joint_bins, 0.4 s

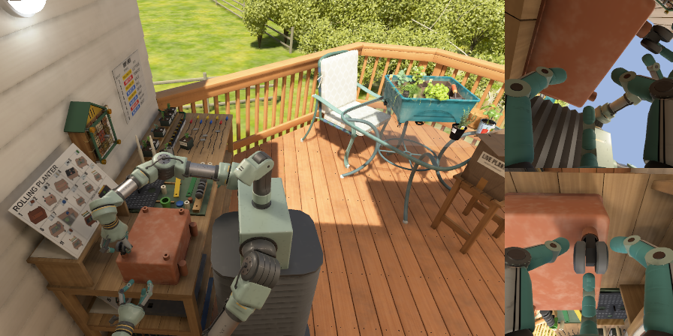R joints 103 8 -104 67 -111 108 -122, 581 -41 1001, 0 -9 -100, 81 -58 6, 57, tips 0 -35 146, 32 19 147, -32 18 146. L joints 35 28 -31 71 -82 97 -58, 498 81 902, -12 -99 0, 86 -10 50, 62, tips 0 39 147, 34 -19 146, -34 -19 146. Torso joints 355. Base. Camera 110 756 1999, -5 -79 -61, -100 6 1

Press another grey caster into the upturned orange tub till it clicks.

133 128 128 127 130 133 124 102 128 127 128 128 128 128 130 127 129 128 128 128 128 128 128 128 111 128 128 128 128 128 128 128 128 128 128 128 128 128
